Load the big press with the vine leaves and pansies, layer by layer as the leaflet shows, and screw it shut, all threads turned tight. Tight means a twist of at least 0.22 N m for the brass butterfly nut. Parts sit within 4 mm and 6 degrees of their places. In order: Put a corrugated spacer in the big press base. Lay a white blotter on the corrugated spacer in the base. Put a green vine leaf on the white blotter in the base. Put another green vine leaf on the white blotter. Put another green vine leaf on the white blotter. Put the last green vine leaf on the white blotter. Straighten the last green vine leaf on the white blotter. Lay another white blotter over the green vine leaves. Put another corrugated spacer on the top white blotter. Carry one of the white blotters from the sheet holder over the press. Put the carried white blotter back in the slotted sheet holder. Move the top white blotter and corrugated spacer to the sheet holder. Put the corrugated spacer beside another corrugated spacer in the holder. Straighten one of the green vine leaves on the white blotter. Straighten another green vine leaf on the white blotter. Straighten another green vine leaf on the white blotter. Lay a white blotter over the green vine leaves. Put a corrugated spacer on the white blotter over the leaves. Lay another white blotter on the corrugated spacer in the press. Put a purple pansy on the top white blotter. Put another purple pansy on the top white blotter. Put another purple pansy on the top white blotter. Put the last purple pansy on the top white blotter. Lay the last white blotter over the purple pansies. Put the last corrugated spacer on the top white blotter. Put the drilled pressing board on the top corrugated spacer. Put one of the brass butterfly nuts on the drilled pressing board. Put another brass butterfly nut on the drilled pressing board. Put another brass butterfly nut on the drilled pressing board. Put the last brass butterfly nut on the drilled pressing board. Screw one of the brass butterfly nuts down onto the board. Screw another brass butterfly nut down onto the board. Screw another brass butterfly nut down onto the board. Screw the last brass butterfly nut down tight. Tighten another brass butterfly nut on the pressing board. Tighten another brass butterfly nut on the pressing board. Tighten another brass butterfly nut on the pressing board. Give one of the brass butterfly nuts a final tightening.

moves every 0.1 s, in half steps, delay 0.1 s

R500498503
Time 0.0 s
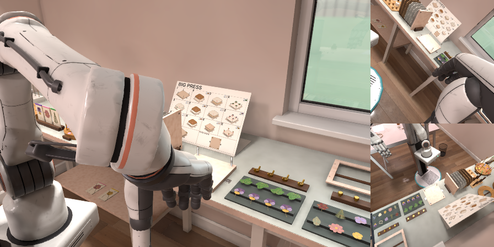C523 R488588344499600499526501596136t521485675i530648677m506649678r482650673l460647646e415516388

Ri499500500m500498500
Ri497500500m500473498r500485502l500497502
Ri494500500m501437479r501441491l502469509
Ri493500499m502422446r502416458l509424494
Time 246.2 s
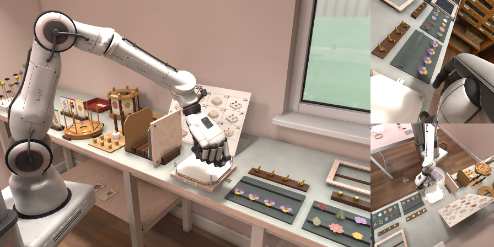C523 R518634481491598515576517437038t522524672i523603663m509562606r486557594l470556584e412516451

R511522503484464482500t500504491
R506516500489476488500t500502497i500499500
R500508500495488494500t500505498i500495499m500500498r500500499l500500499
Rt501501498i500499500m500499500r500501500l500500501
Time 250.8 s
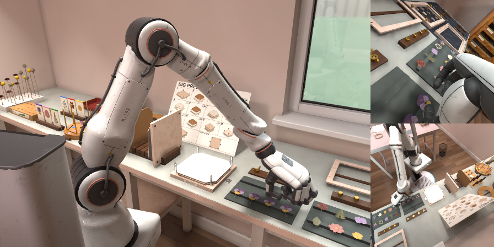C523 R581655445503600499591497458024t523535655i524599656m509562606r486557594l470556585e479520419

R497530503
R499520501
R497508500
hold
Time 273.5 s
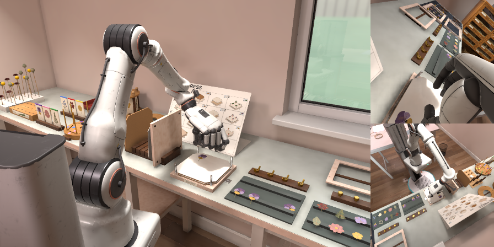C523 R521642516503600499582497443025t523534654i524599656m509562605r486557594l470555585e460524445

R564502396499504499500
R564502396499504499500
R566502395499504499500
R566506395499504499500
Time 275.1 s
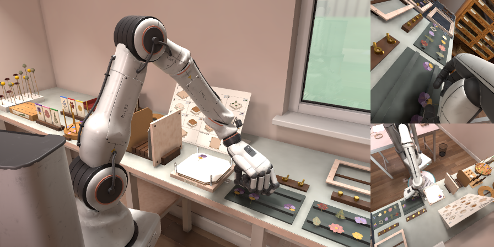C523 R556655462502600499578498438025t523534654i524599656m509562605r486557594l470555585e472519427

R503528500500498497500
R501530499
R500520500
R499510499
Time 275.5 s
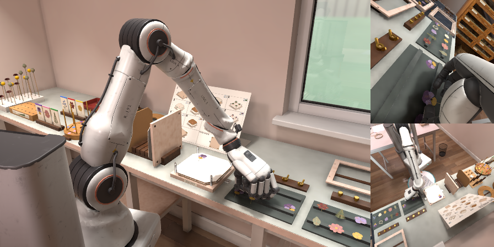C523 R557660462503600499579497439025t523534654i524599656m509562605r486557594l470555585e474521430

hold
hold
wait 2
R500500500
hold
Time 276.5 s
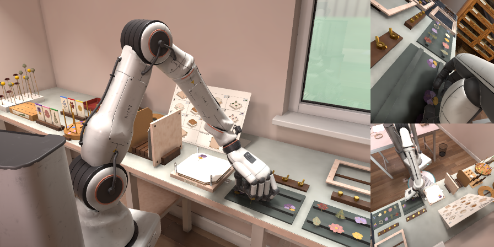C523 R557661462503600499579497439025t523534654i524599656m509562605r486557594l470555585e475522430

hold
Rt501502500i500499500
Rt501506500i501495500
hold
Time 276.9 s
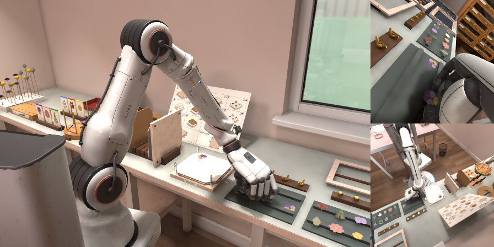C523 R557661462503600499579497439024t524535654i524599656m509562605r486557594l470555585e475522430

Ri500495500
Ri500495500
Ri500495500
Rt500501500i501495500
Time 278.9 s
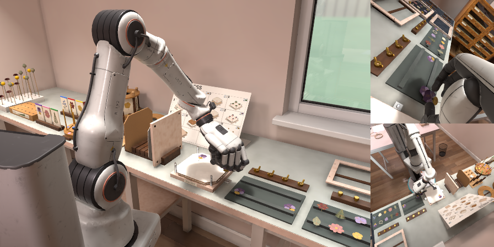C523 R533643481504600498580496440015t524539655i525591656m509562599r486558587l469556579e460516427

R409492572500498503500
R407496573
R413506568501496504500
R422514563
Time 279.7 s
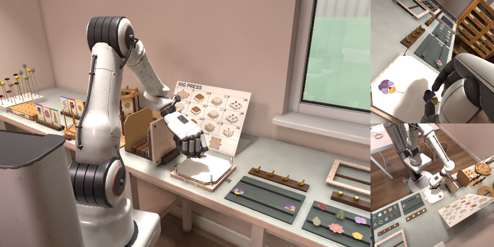C523 R501644506503600498582496442015t524539655i525591656m509562599r486558587l469556579e452520440

hold
hold
R499520499
R499540499501498499500
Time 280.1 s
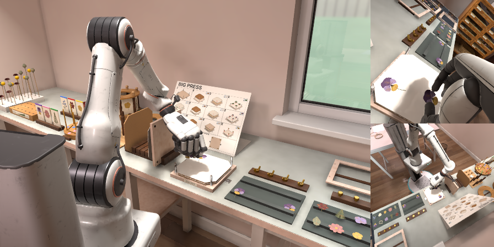C523 R500645507502600499582497442015t524539655i525591656m509562599r486558587l469556579e451520441

R499546499
R499538499
R500528497
R500520497
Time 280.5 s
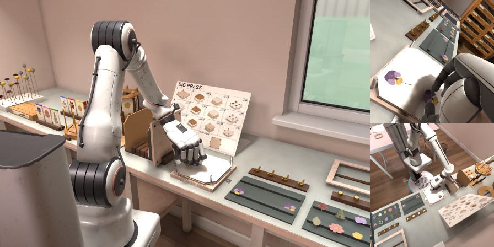C523 R500654507503600499582497443015t524539655i525591656m509562599r486558587l469556579e452523445

R500510497
hold
hold
Ri500499500
Rt500501500
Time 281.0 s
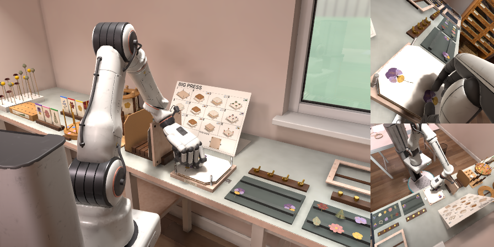C523 R500657507503600499582497443015t524539655i525591656m509562599r486558587l469556579e452524447

Rt500499500i500501500
Rt500498500i500501500
Rt500497500i500502500
Rt499494500i499507500m500500503r500500502l500500502
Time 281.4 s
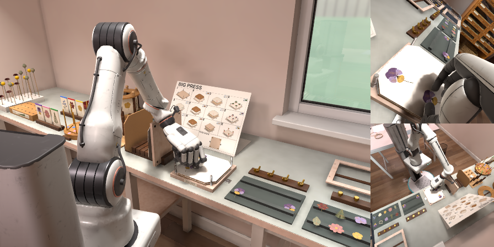C523 R500657507503600499582497443017t524538655i524591657m509562599r486558587l469556579e452524447

Rt499496500i499507500m500500504r500500503
Rm500500505l501499504
Rr500500503
Rm500500502r500500503l501500502
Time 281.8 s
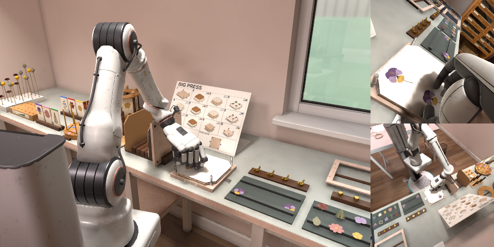C523 R500657507503600499582497443025t523534655i524598657m509561603r486558590l469556581e452524447

Rl500500502
Rt500501500m500500501r500499502
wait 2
R500486500
R501472499
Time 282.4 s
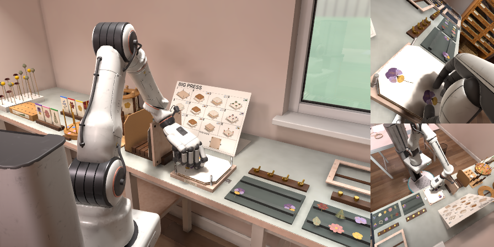C523 R500657507503600499582497443024t523534655i524599657m509561605r486557594l469556585e452524447

R500452497
R506438492
R531442471500504500500
R561460445500506500500
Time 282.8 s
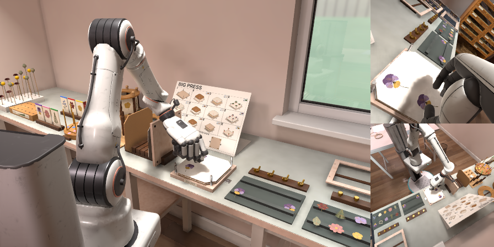C523 R500649507503600499582497443024t523534655i524599657m509561605r486557594l469556585e451520441

R582480429500508500500
R587494426500508500500
R589502425497510500500
R590504424497510500500
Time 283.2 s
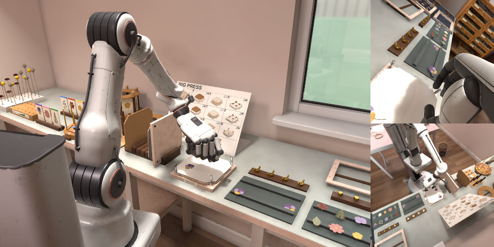C523 R516642494502600500579498439024t523534655i524599657m509561605r486557594l469556585e455517432

R589508425499508499500
R584514426500508497500
R571534436499508499500
R555550451497508497500
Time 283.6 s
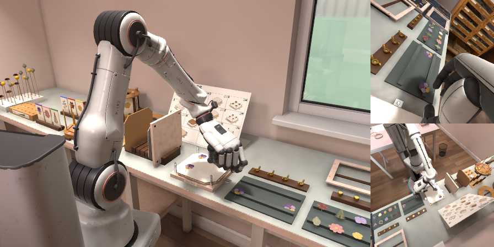C523 R535644478501600499575499434024t523534655i524599657m509561605r486557594l469556585e461516428

R536552469
R522542482
R507524493
R500508497
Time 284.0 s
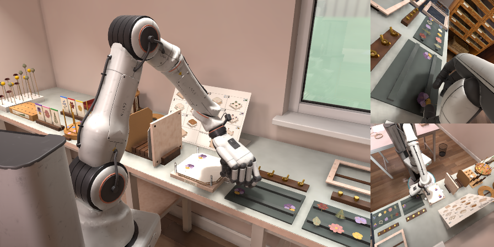C523 R544654470501600498573498431024t523534655i523599657m509561605r486557594l469556585e468520431

R499498499
hold
R500502500
R500514500501502499500
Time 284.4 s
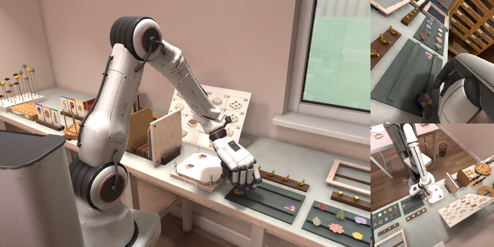C523 R545655470502600498573497431024t523534655i523599657m509561605r486557594l469556585e469520432

R501528499503502497500
R500530497
R500522497
hold
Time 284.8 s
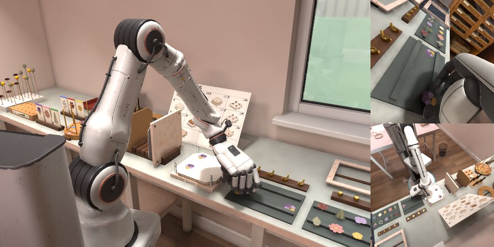C523 R545660470503600499572497431024t523534655i523599657m509561605r486557594l469556585e471522434

R499502499
hold
R499500499
Rt501503500i501497500
Rt501505500i501495500
Rt501505500
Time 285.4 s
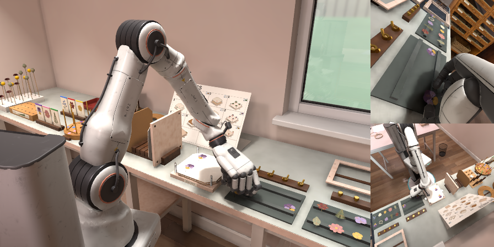C523 R545661470503600499572497431023t523535655i524598657m509561605r486557594l469556585e471522435

Ri500495500
Rt500502500i500495500
Rt500502500i500495500
Rt500502500i500495500
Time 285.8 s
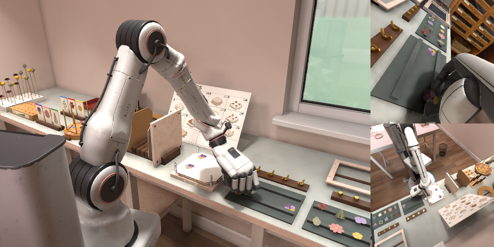C523 R545661470503600499572497431015t524540655i524592657m509561605r486557594l469556585e471522435

Rt500499499i500498499m500501499r500500499l501500499
Rm500501497r500501497l501500497
Rt500502499i500497499m500500496r500500496l501500496
Rm500500496r500500496
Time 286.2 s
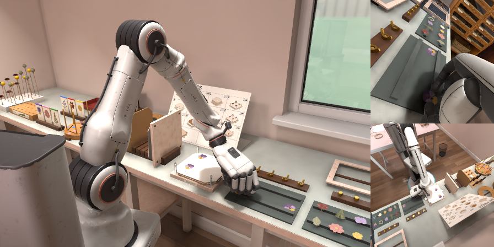C523 R545661470503600499572497431016t524539654i525590656m509562604r486557593l470556584e471522435

R500494500m500500497r500501497l500501498
R499490499m500500498l500501498
R497476500r499501498
R494458503m500500499
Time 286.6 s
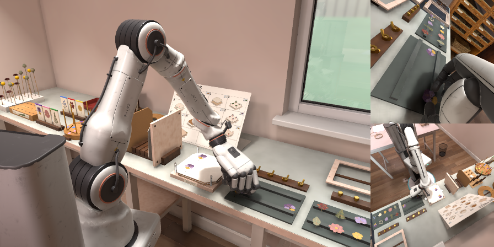C523 R545660470503600499572497431015t524539655i524590657m509562599r486558588l470556580e471522434

R482436516500494500500
R464426531499490501500
R440434553499488501500
R424454571499488501500
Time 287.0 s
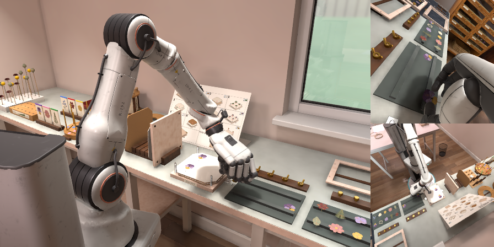C523 R543650473503600499574497433015t524539655i524590657m509562599r486558587l469557579e464517429

R420478575499488501500
R426496570500488503500
R442512552500490503500
R462518533500494503500
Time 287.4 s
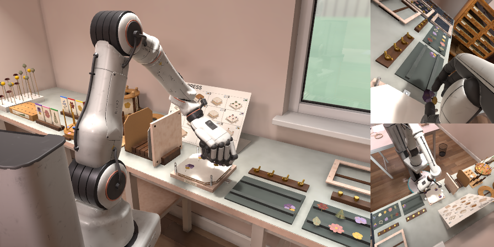C523 R527642487504600498580496440015t524539655i524590657m509562599r486558587l469557579e457517430

R482514516
hold
hold
hold
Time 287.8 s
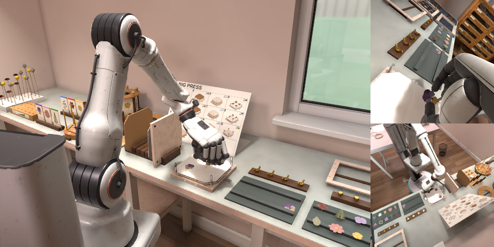C523 R520645493503600498582496442015t524539655i524590657m509562599r486558587l469557579e457518434

R497518497503498500500
R497538497
R497544497
R499538499501498499500
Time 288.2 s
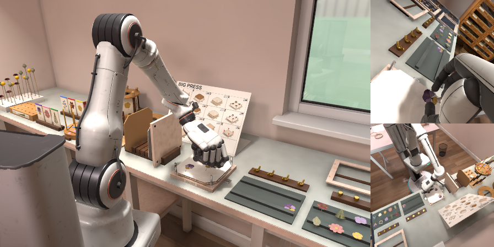C523 R519649493502600499582497443015t524539655i524590657m509562599r486558587l469557579e457518435

R500528497
R499522496
hold
R500502500
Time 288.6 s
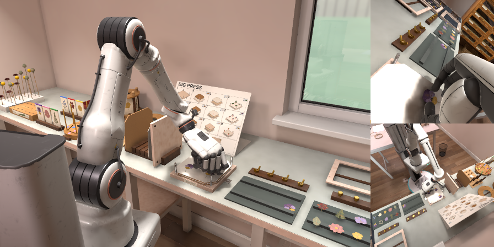C523 R519656493503600499583497444015t524539655i524590657m509562599r486558587l469557579e459520439

R500498500
hold
Rt500502500i500498499
Rt500501500i500499500
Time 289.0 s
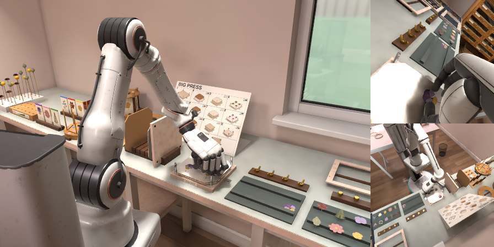C523 R519656493503600499583497444015t524539655i524590657m509562599r486558587l469557579e459521439

Rt500499500i500501500
Rt500498500i500502500
Rt500497500i500503500
Rt499494500i499508500m500500503r500500503l500500502
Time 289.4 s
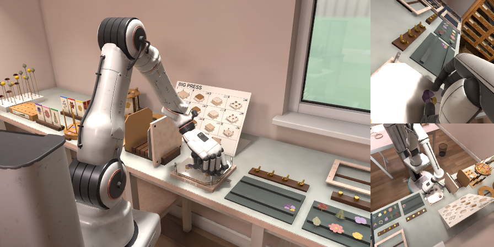C523 R519656493503600499583497444017t524538655i524591657m509562599r486558587l469557579e459521439

Rt500496500m500500505
Ri499505499m500500505r500500503l500500502
Rm500500504r500500503l500500502
Rr500500503l501500502
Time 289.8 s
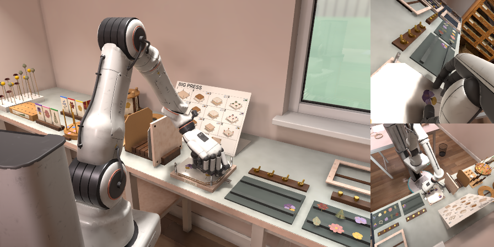C523 R519656493503600500583497444025t524534655i523599657m509562604r486558590l469557581e459521439

hold
Rr500499502l501499501
Rl500499501
hold
Rl501500501
R500496497l501500501
R500486497
R500470497
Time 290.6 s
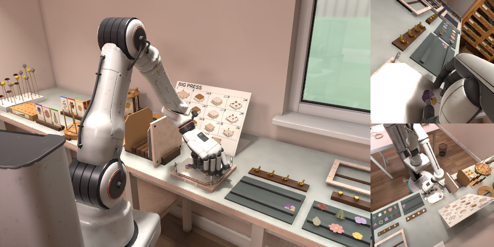C523 R519656493503600499583497444025t524534655i524599656m509562605r486557594l470556584e459520439

R503446497
R510430490
R542444469501494501500
R580468445499490501500
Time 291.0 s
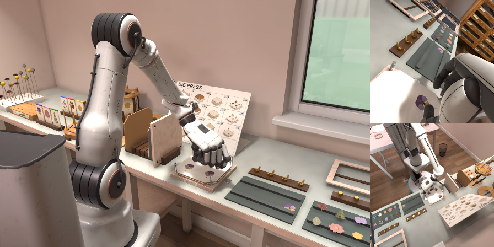C523 R520646493503600500583497444025t524534655i524599656m509562605r486557594l470556585e457517432

R600488431499488501500
R603498431500488500500
R603502428500486497500
R604502430500486497500
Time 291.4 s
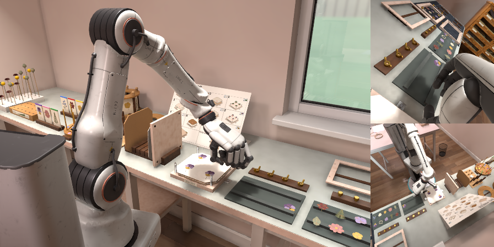C523 R540642480501600500587499451025t524534655i524599656m509562605r486557594l470556585e460515424

R604500430500488497500
R604502430499488496500
R600510431499488496500
R597522434499488499500
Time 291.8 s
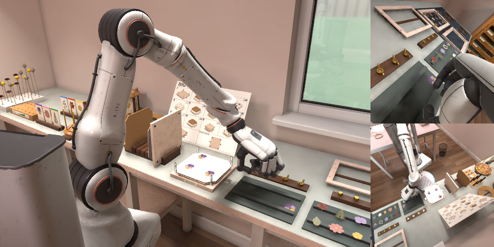C523 R563642465501600500592499461025t524534655i524599656m509562605r486557594l470556585e467515420

R584542443500490497500
R565560455499492496500
R541560470499494496500
R525546482
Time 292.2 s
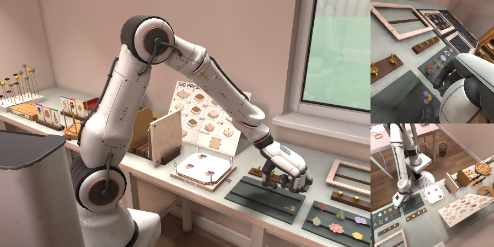C523 R581651453500600499595499469025t524534655i524599656m509562605r486557594l470556585e478520420

R509526492
hold
R497500500
hold
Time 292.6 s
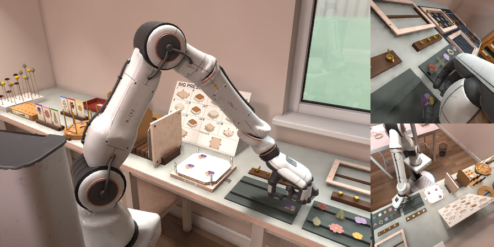C523 R585657451501600499595499470025t524534655i524599656m509562605r486557594l470556585e483522421

hold
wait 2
R497498500
hold
hold
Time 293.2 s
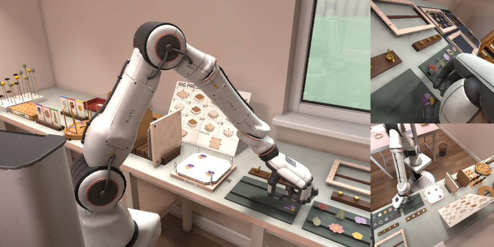C523 R584657451502600499595498470025t524534655i524599656m509562605r486557594l470556585e483522421

hold
R499514499501508499500
R500528497501514499500
R500530497500512497500
R499520499
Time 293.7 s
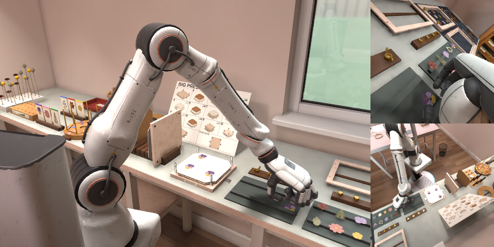C523 R585661450502600500593498464025t524534655i524599656m509562605r486557594l470556585e485524422

R497510500
hold
hold
R499500499
Rt500504500i500497500
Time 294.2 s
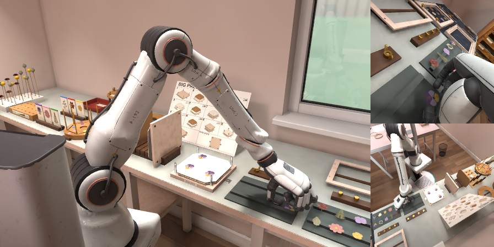C523 R585664451503600500593497462025t524534655i524599656m509562605r486557594l470556585e487525424

Rt500506500i500495500
hold
Ri500495500
Rt500502500i500495500
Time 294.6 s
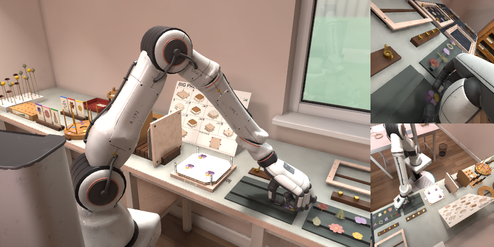C523 R585664450503600500593497462018t524539655i524595656m509562605r486557594l470556585e487525424

hold
Rt500499500i501495500
Rt500498500i501495500
Rt500498500i501495500
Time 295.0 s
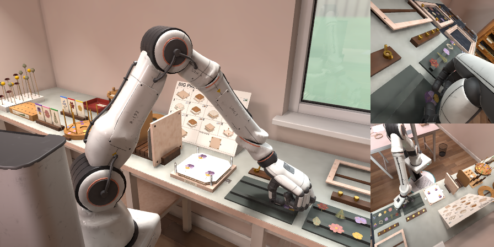C523 R585664450503600500593497462015t524539655i525590656m509562605r486557594l470556585e487525424

Ri500495500
Ri500496501
Ri500495501
Ri500495501
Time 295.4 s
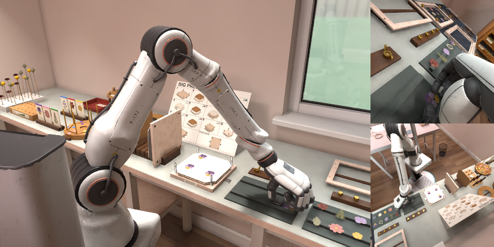C523 R585663450504600500593497462014t524537655i525584657m509562605r486557594l470556585e487525424

Ri500495500
Ri501495500
Ri501495500
Ri500496501
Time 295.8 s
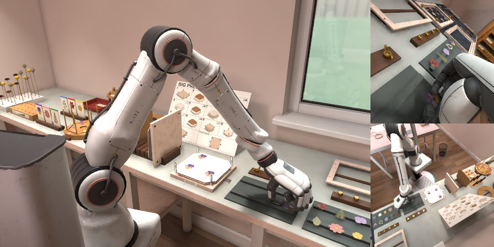C523 R585663450504600500593497462011t524537655i526579656m509562605r486557594l470556585e487525424

Rt501505499i499500500
Rt501508499i500499500m500500498r500501498l500500498
Rm500500496r500501496l500501497
Rm500500496r500500496l501500496
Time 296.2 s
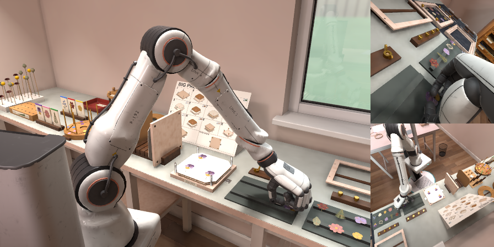C523 R585664450503600500593497462005t525542654i527575656m509562604r486557593l470556584e487525424

Rt500503500i500499500m500500496r500500496l501501497
Rt500503500r500501497
Ri500499501m500500498l500501499
Rt500502500i500499501l500500499
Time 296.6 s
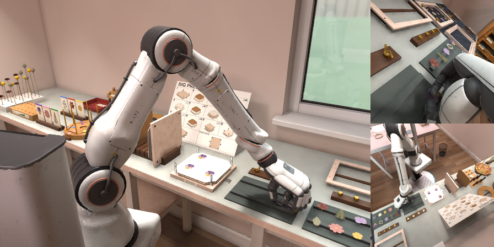C523 R585664450503600500593497462001t525546654i527574655m509562600r486557589l470557580e487525424

R499496499t500502500i500499501
R497494500t500503499i500498500r500500499
R497490500i500499500
R499486501t500502500
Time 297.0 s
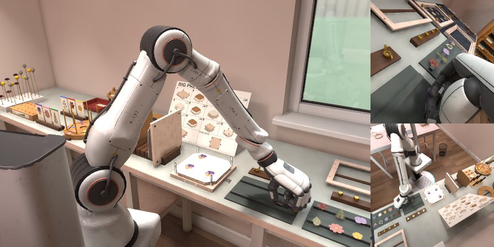C523 R585663450503600500593497462000t525549654i527572656m509562599r486558588l469557579e487525423

R500478500t500502500
R499478499
hold
R497498500t500501500
